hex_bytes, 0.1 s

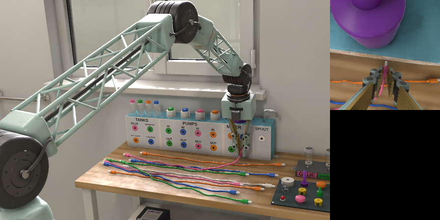R 271 707 1691, 7 98 16, 92 0 -38, 13. Camera 761, -2 29 96, 100 6 0

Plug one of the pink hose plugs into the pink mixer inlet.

8358028078087F77E6FFF
